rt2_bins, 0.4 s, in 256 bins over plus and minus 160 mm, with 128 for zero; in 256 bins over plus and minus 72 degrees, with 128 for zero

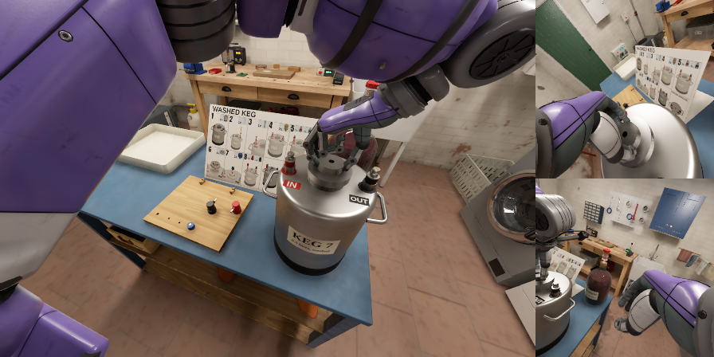R 436 -314 392, 17 32 -93, 97 10 21, 20, tips 15 29 125, 24 64 125, 6 64 125, -10 40 66. L 487 -4 309, -1 -1 -100, -13 -99 1, 39, tips 15 -19 124, 24 -74 125, 6 -74 125, -10 -43 56. Base. Head 18 43. Camera 176 26 524, 70 23 -68, 32 -95 0

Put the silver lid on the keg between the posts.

0 128 128 128 128 128 128 202 128 128 128 128 128 128 128 128 128 128 128 128 128 128 123 128 128 128 189 128 128 128 128 128 128 128 128 128 128 128 128 128 128 128 128 128
